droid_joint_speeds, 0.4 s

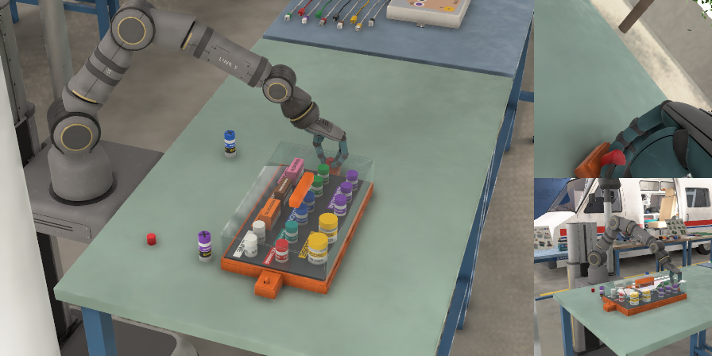R joints -37 28 -22 92 11 24 3, 575 177 40, 1 2 -100, 99 17 1, 10, tips 13 26 104, 18 50 105, 3 49 105. Torso joints 466. Camera 1003 -1361 1120, -29 77 -58, 94 34 -1

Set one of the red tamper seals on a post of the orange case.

[0.00, 0.00, 0.00, 0.00, 0.00, 0.01, 0.00, 0.78, 0.000, -0.019, 0.002, 0.001, 0.020, 0.002, -0.001, 0.016, 0.002, 0.000]
